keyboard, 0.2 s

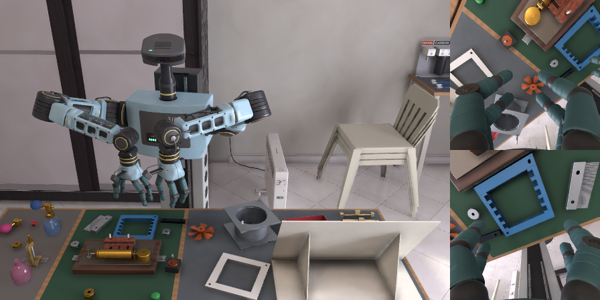R -321 811 1257, 1 100 -1, -90 2 43, 104, tips 18 -61 131, 19 60 132, -19 61 131, -19 -60 131. L -160 716 1100, 1 100 0, -64 0 77, 33, tips 19 25 131, 19 -24 131, -19 -24 131, -19 24 131. Base. Camera 1733, 0 45 89, 100 0 0

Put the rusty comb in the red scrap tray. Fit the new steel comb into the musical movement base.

R> a38 s5 e19 L> a42 f22 w1 e9
